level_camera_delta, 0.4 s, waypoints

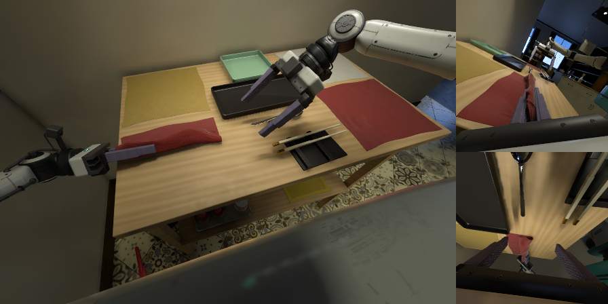R 75 338 372, -68 71 -20, 29 1 -96, 126. L -217 396 298, 95 8 29, 29 -57 -77, 14. Base. Head -17 54. Camera 423, 0 81 58, 100 0 0

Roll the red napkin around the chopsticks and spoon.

R500500500 L500497503470497493496 B500500500
